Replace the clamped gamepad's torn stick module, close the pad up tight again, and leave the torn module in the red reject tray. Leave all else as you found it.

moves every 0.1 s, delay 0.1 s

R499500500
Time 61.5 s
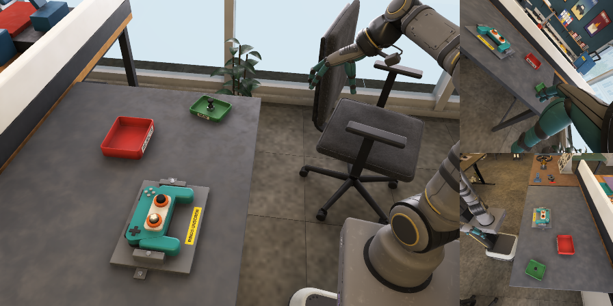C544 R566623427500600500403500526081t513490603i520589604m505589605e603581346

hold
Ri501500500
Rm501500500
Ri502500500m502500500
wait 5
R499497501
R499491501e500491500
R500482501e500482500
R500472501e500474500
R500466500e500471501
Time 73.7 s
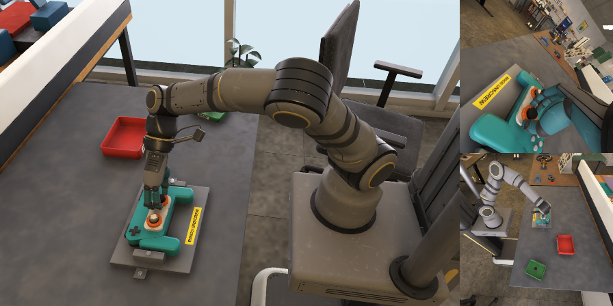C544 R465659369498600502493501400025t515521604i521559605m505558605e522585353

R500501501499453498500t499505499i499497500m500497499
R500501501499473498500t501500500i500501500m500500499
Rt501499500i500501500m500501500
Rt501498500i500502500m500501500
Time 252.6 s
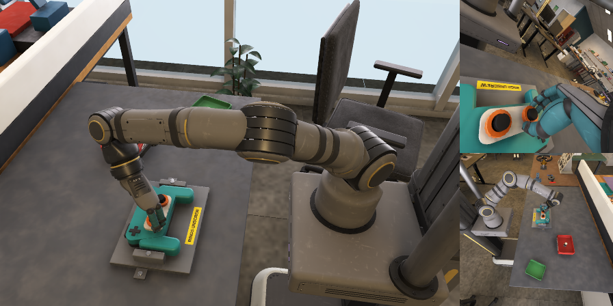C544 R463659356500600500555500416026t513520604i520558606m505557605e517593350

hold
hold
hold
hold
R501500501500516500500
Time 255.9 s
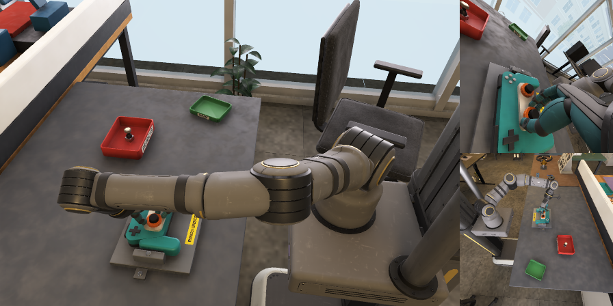C544 R463659356500600501577500564027t518521604i522557606m506563605e522605331

Rt494492500i498509499m500506500
Rt494493500i498508500m499505500
R500500501500500500500t497497500i498503500m499503500
R500499501500497500500i499499500m499499500
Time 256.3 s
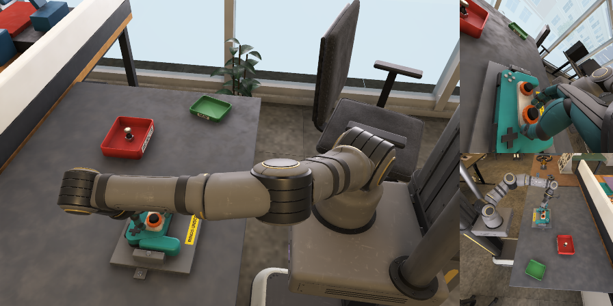C544 R463659355500600500577500564042t512513604i520566605m506569605e522605331

R500499501500483500500t501501500m500497500
R500498500500465500500m500495500
R500499500500445500500
R500499500500430500500e555467474
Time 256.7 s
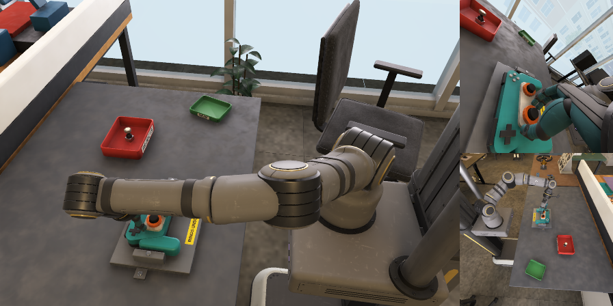C544 R463659355500600500557500582038t513514604i520565605m505565605e528602326

R501499501500421500500
R501499501501417500500
R502499501501415500500
R502500501501415500500e547441532
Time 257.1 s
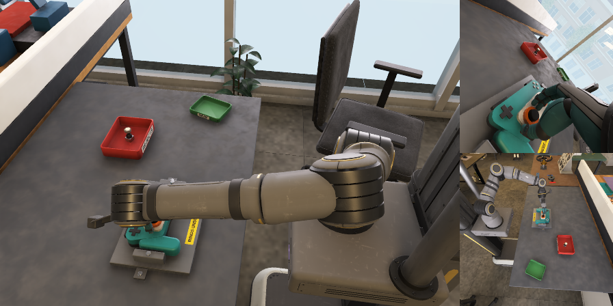C544 R463659355500600499478501597038t513514604i520565605m505564605e546589322

R502501501501415500500
R502502500501418500500
R502502499501431501500
R501501498500446501500
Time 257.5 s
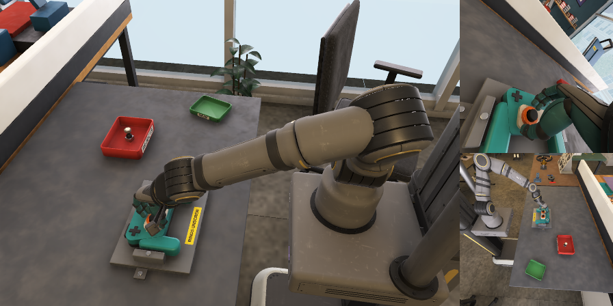C544 R464659356501600500412501548038t513514604i520565605m505564605e554571340

R501500499499458501500
R500500499499464501500m500502501
R500499500499467501500
R500498501500470501500m501503502
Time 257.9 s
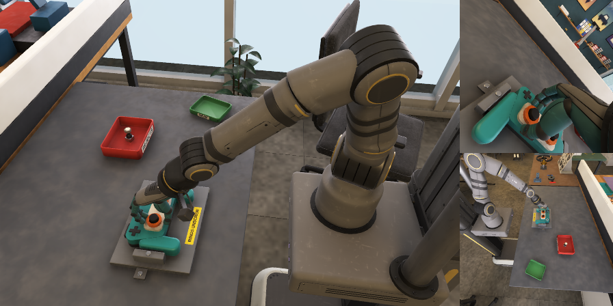C544 R464660356501600500400501507037t513514604i520565605m505562604e552565358

R500498501500473500500m501504502
R499498500500475500500m501504502
R498499500499476500500m501504501
R498499500498476500500
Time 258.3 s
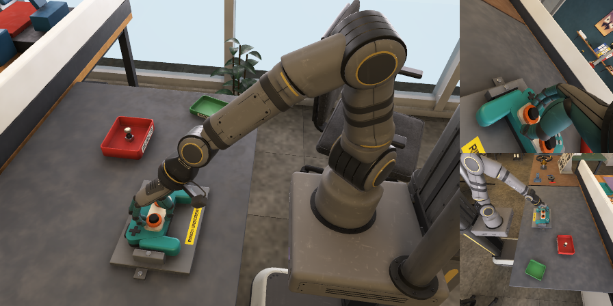C544 R464659356501600501402501480039t513514604i520565605m506566606e551565363

R498499501499476501500m500499499
R498499500499476501500
R499499500499465501500e482507492
R499500501499448500500e468516481
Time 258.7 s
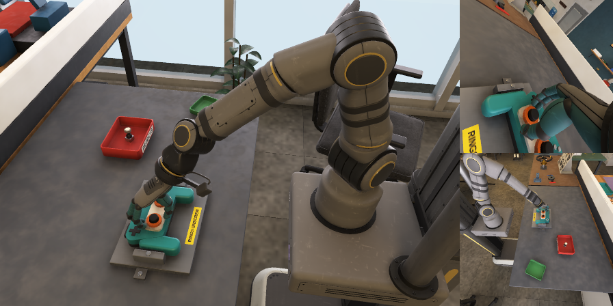C544 R464659356500600500411500455038t513514604i520565605m506565605e548566363

R499499501499432500500e453529469
R498499501500422501500e441543462
R499499501499423501500e440552462
R500499501499430501500i500501500e446556466
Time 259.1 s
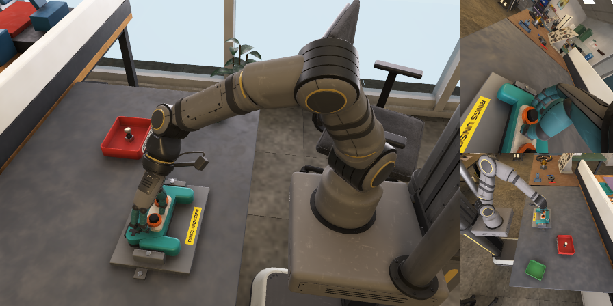C544 R463659356500600501463500407038t513514604i520565605m506565605e533576353

R501500501499447500500t500505500i500496500m500495500e460547476
R502501501500467499500
Rm500495500
R501500501t499501500i500497500m500495500
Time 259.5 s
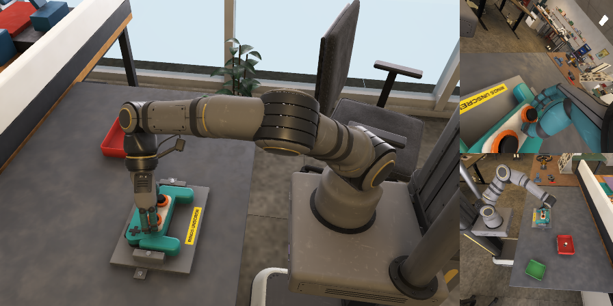C544 R463659356500600500508500400031t513518604i520561605m506560605e523587347

Rt500499500i500497500m500495500
Ri500496500m499500500
Rt500501500i500501501m499500500
Rt500509499i500498500m500496499
Rt501515497i499495499m500493498
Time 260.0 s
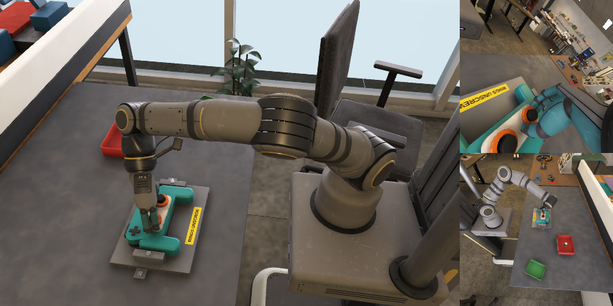C544 R463659356500600500510500400028t513519604i520559605m505558605e523587347

Rt500509498i499496499m500495498
Rt501510498i499496499m500494498
Rt501511498i500495499m500493498
Rt501513497i500494499
R500500501500509500500t501514497i499493499m500492498
R500500501500525500500
R501500500500545500500i499493498
R501500500500563500500
